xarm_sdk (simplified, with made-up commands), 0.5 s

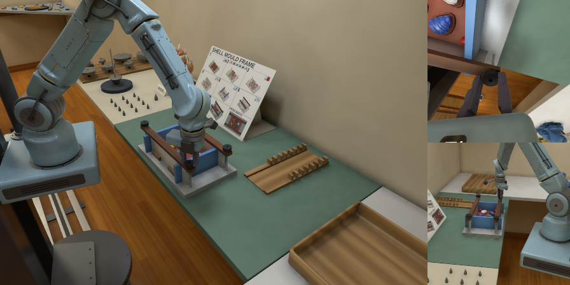R 461 -272 124, 1 1 -100, 72 -70 0, 28. Base. Camera 265 -961 657, 29 78 -55, 94 -35 0
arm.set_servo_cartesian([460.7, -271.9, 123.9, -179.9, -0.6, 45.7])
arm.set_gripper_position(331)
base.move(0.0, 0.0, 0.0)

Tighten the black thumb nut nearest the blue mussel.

arm.set_servo_cartesian([452.8, -276.5, 121.8, -179.2, 0.0, 13.8])
arm.set_gripper_position(0)
